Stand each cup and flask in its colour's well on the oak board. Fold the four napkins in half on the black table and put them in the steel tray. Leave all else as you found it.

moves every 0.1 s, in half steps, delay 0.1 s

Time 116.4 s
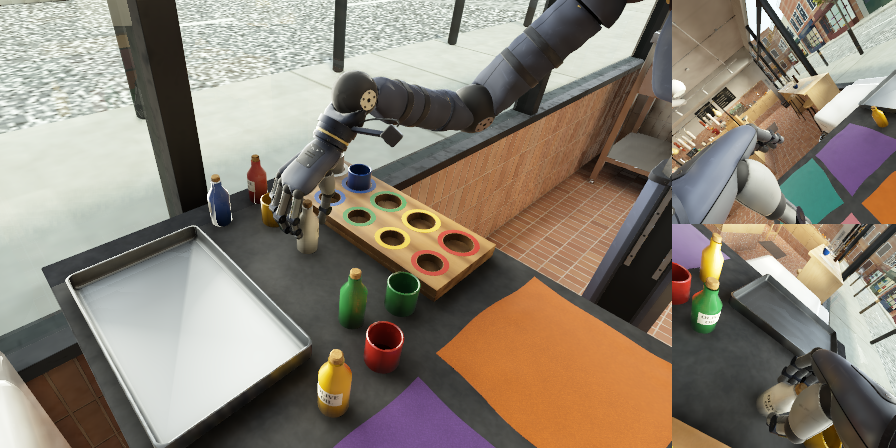C537 R492608390500600500426500433037t515520624i521572625m504573625r487573622l472575609e572579452 L605542294463591480580542543096t515512623i521394624m504394625r487393622l472396602e676580315

Rt500507499i500496499m500497499r500494500l500494500
Rt500508498i500495499
Rt500506499i500496500
Rt501506499i499495499m500497500r500498500l500498500
Rl500498500
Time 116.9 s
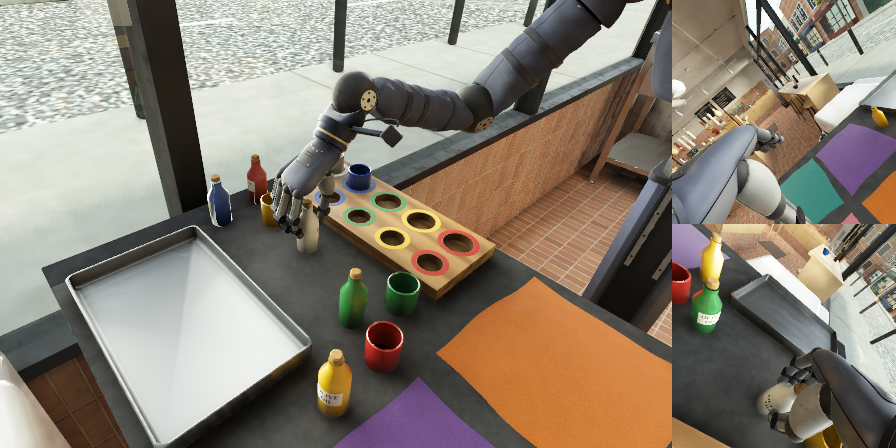C537 R492608390500600500426500433033t515523624i521571625m504571625r487567622l472569609e572579452 L605542294463591480580542543096t515512623i521394624m504394625r487393622l472396602e676580315

Rt501507499i500494499r500498500
R500498500
R500490500t500508499m500497499
R500482500t500509498i499494499r500499500l500499500
R500472500m500496499
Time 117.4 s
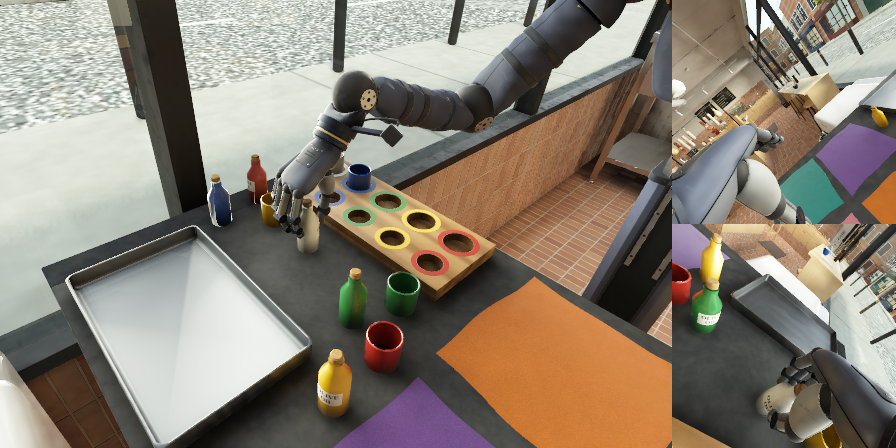C537 R492607390500600500426500433032t515523624i521570625m504570625r487564622l472567609e571579452 L605542294463591480580542543096t515512623i521394624m504394625r487393622l472396602e676580315

R500464500t501510498i499493499l500499500
R500452500t501511498
R500440502
R505436512
R511440525t501509498
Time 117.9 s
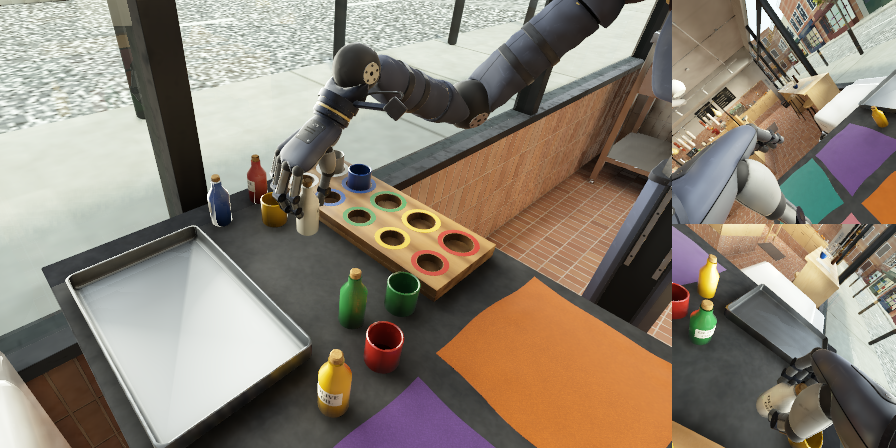C537 R492595391500600500426500433032t515523624i521570626m504570625r487564622l472566609e568576453 L605542294463591480580542543096t515512623i521394624m504394625r487393622l472396602e676580315

R521460551t501508499i500494499
R528484575t500507499
R531498586t500506499i500495499m500497499e537512560
R525500591t500506499i500496499
R507502592500502500500t500504499i500497499m500498499
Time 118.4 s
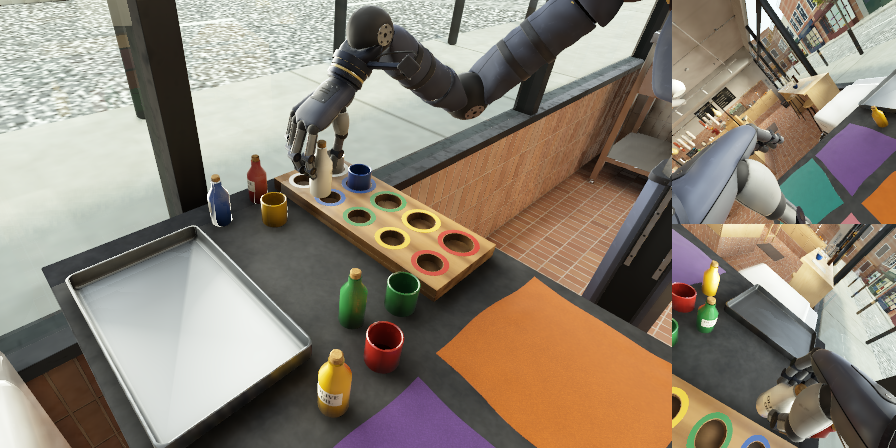C537 R499588409500600500425500433032t515522624i521569626m504570625r487564622l472566609e574577467 L605542294463591480580542543096t515512623i521394624m504394625r487393622l472396602e676580315

R489506589500506500500
R471508582500508498500
R458510572500508498500t501510499i500495499
R459512558500508500500t501512498i500494499m501497500
R466516544500508500500t501512498
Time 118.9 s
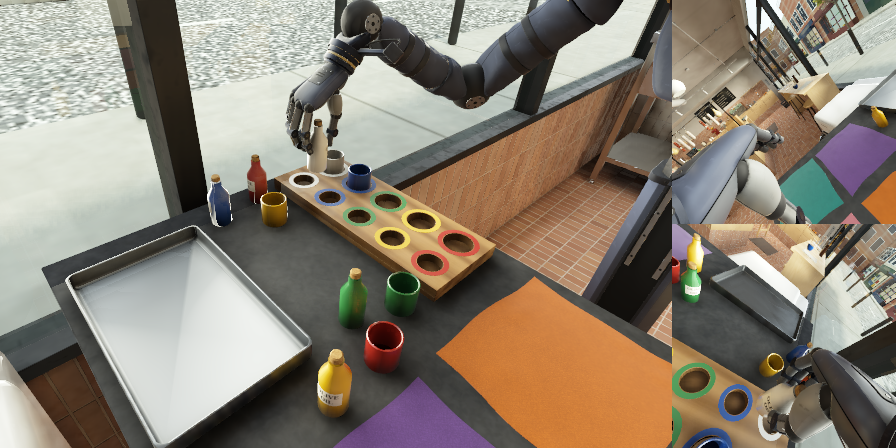C537 R492590431500600499422500438032t515522624i521569625m504570625r487564622l472566609e576575476 L605542294463591480580542543096t515512623i521394624m504394625r487393622l472396602e676580315

R480526527t500511498i499493499m500496499r500499500l500499500
R491532515t500508499i499494499
R498530506t500506499i500495499
R500522502502500502500t500504499i500496499m500497499
Rt500504499i500497499m501498499
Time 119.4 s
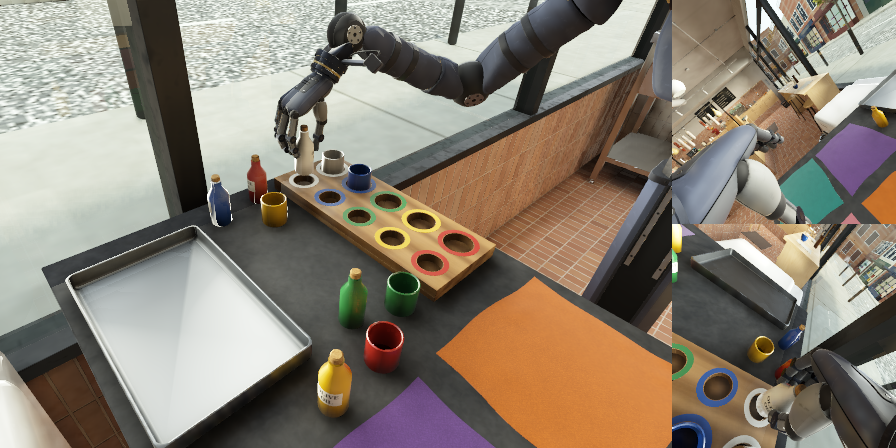C537 R488597436500600499420500440032t515522625i521569626m504570625r487563622l472565609e577575476 L605542294463591480580542543096t515512623i521394624m504394625r487393622l472396602e676580315

R500502498t500503499
Rm500499500
Rt501508499m500498500
R502498500t501512498i500495499m500497499
Rt502513498i500494499m500496499
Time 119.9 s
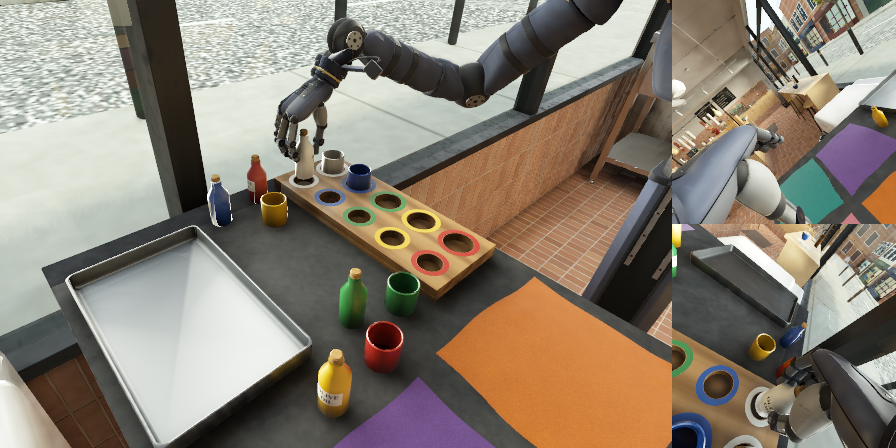C537 R488598436500600500420500440032t515522624i521569625m504570626r487563622l472565609e577575476 L605542294463591480580542543096t515512623i521394624m504394625r487393622l472396602e676580315

R500502500t501510498
R498508500t501509499i499494499
R498512500t500506499i499495499m500497499
R500514500t500505499i499496499
R500516500t500504499i500497499
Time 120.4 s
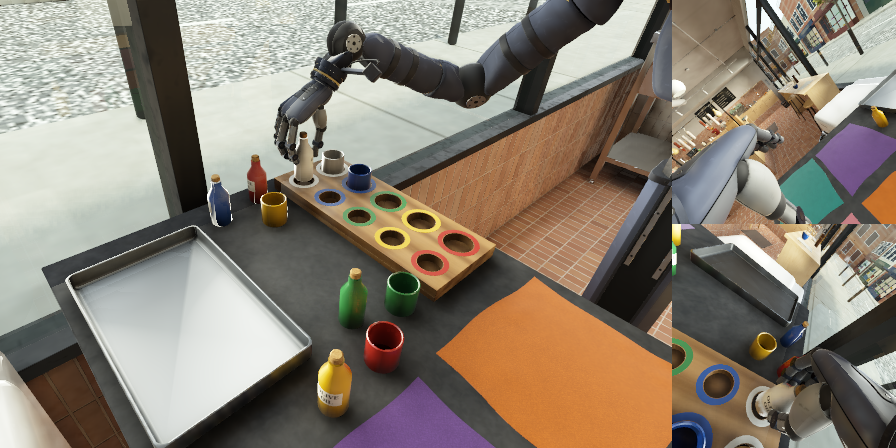C537 R488600436500600500420500440032t515522625i521569626m504570626r487563622l472565609e578576476 L605542294463591480580542543096t515512623i521394624m504394625r487393622l472396602e676580315

R500516500t500503499m500498499
R502516500
R502516500t501508499i500497500
R500512500t501512498i500495499m501497499
Rt501513498i500493499
